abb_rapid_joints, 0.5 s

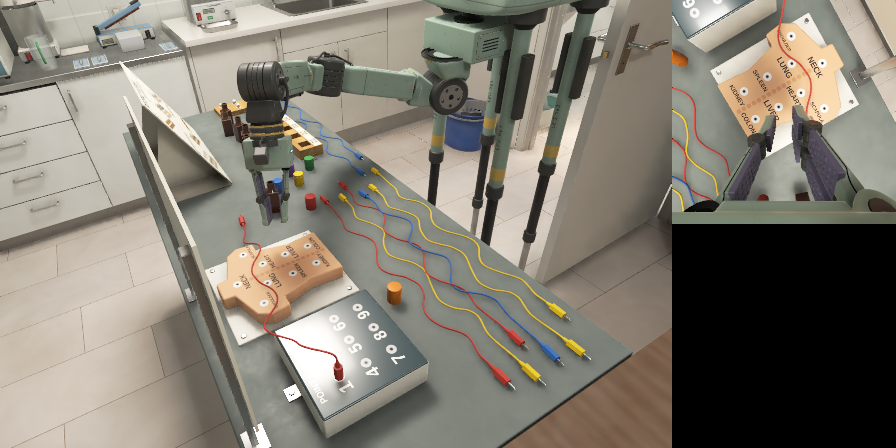R joints 16 105 -79 63 -78 88 -9, 853 252 121, 16 27 -95, 86 -50 0, 20. Torso joints 568. Base. Camera 1055 929 611, -35 -72 -60, -87 48 -7
MoveAbsJ [15.6,105.2,-79.0,63.3,-78.0,88.1,-8.9], vmax, fine, tool0;
g_MoveTo 20.3;
Set_torso [568.2];
Set_base [0.0,0.0,0.0];

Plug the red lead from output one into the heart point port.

MoveAbsJ [15.1,105.4,-84.3,48.9,-79.2,101.0,-37.9], vmax, fine, tool0;
